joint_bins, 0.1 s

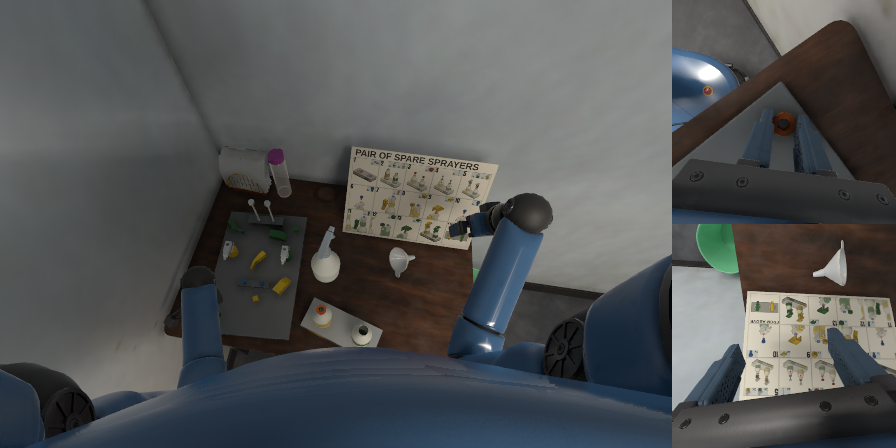R joints 31 -4 120 9 -98 -28, 426 -382 279, 34 -2 -94, 1 100 -2, 94. L joints 15 -5 78 -15 -77 -70, 337 345 36, -13 23 -97, 85 52 0, 26. Torso joints 843. Base. Camera 95 -6 990, 47 -5 -88, -10 -100 0

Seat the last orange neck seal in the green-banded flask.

128 128 128 128 128 128 255 124 128 134 130 118 142 55 128 128 128 128
